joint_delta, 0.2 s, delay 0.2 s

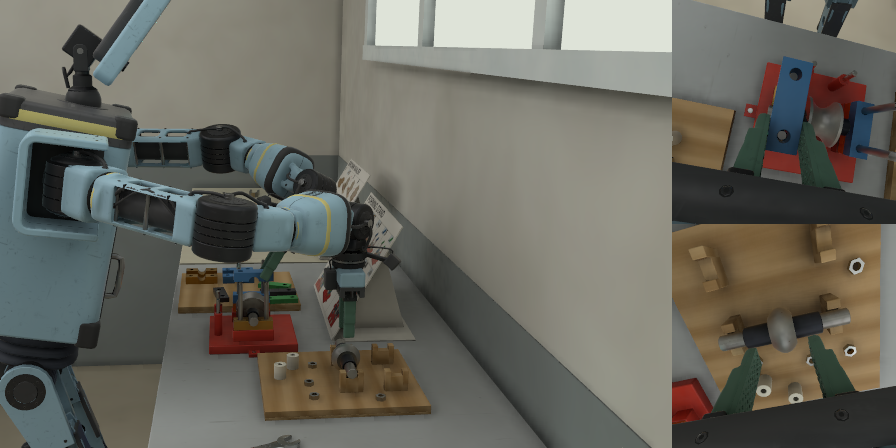R joints 94 51 -89 89 85 -85 46, 509 -326 122, 0 -1 -100, -14 -99 1, 47. L joints 105 -12 -106 53 -53 96 -126, 397 -91 170, -49 7 -87, 14 99 0, 28. Torso joints 501. Base. Camera 70 -1742 648, 27 94 -22, 96 -27 3

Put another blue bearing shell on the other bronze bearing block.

R500500500499500500500500 L476494490486487489489488 B500500500
